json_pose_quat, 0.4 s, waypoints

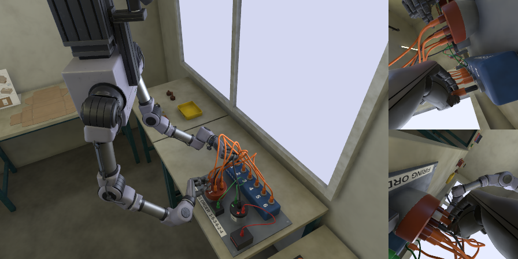R 371 -91 964, 86 50 -7, -50 86 -1, 4, tips 13 35 124, 21 56 125, 5 52 127, -12 43 56, -28 40 51. L 534 84 964, 96 -18 -22, 15 98 -14, 9, tips 13 -33 124, 21 -57 125, 5 -57 125, -12 -43 56, -28 -40 51. Base. Camera 369 -908 1983, -4 77 -64, 100 0 -6
{"right": {"position": [0.371, -0.091, 0.964], "rotation": [0.658, -0.193, 0.706, 0.175], "gripper": 0.004, "thumb": [0.013, 0.035, 0.124], "index": [0.021, 0.056, 0.125], "middle": [0.005, 0.052, 0.127], "ring": [-0.012, 0.043, 0.056], "little": [-0.028, 0.040, 0.051]}, "left": {"position": [0.534, 0.084, 0.964], "rotation": [0.615, 0.018, 0.782, -0.101], "gripper": 0.009, "thumb": [0.013, -0.033, 0.124], "index": [0.021, -0.057, 0.125], "middle": [0.005, -0.057, 0.125], "ring": [-0.012, -0.043, 0.056], "little": [-0.028, -0.040, 0.051]}, "base": [0.000, 0.000, 0.000]}

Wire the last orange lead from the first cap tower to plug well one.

{"right": {"position": [0.365, -0.091, 0.951], "rotation": [0.647, -0.192, 0.717, 0.176], "gripper": 0.000, "thumb": [0.022, 0.083, 0.095], "index": [0.019, 0.031, 0.112], "middle": [0.005, 0.025, 0.109], "ring": [-0.012, 0.042, 0.056], "little": [-0.027, 0.040, 0.051]}, "left": {"position": [0.532, 0.084, 0.953], "rotation": [0.613, 0.017, 0.783, -0.102], "gripper": 0.000, "thumb": [0.017, -0.058, 0.115], "index": [0.020, -0.046, 0.120], "middle": [0.005, -0.045, 0.119], "little": [-0.027, -0.039, 0.051]}, "base": [0.000, 0.000, 0.001]}
